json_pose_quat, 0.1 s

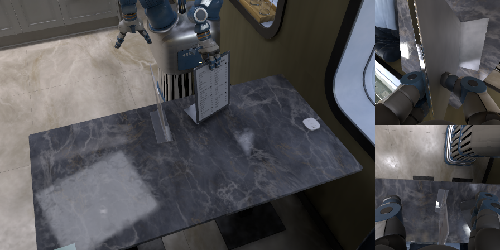R 270 -330 1094, 0 0 -100, 0 100 0, 115, tips 0 -72 116, 15 70 117, -15 70 117. L 500 -36 1051, 47 16 -87, -82 -29 -49, 0, tips 0 15 113, 15 -5 118, -15 -5 118. Camera 1665 -567 2009, -65 23 -72, 34 94 0
{"right": {"position": [0.270, -0.330, 1.094], "rotation": [0.001, 0.000, -1.000, 0.000], "gripper": 0.115, "thumb": [0.000, -0.072, 0.116], "index": [0.015, 0.070, 0.117], "middle": [-0.015, 0.070, 0.117]}, "left": {"position": [0.500, -0.036, 1.051], "rotation": [0.206, -0.788, 0.561, -0.148], "gripper": 0.000, "thumb": [0.000, 0.015, 0.113], "index": [0.015, -0.005, 0.118], "middle": [-0.015, -0.005, 0.118]}}

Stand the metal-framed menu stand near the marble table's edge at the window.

{"left": {"position": [0.499, -0.031, 1.053], "rotation": [0.210, -0.788, 0.559, -0.150], "thumb": [0.000, 0.000, 0.101], "index": [0.015, 0.010, 0.105], "middle": [-0.015, 0.011, 0.105]}}
